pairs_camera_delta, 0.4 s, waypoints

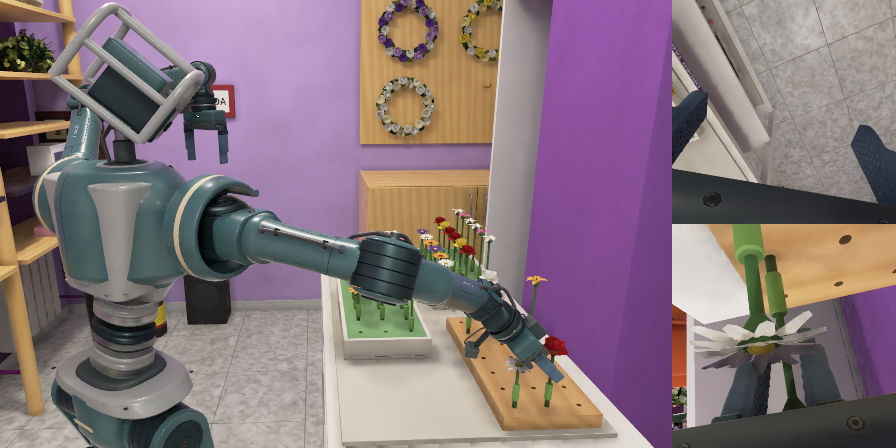R 409 278 942, 71 68 20, -3 -26 97, 22. L -337 -175 1300, 0 96 26, -83 -14 54, 110. Base. Camera 639, 0 -96 -26

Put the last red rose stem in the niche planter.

R: position x=-1 y=+0 z=+0 rotation rx=-0.5 ry=+0.0 rz=-0.1 grip=-22 | L: position x=+0 y=+0 z=+0 | base forward=+0 left=+0 turn_left=+0.0
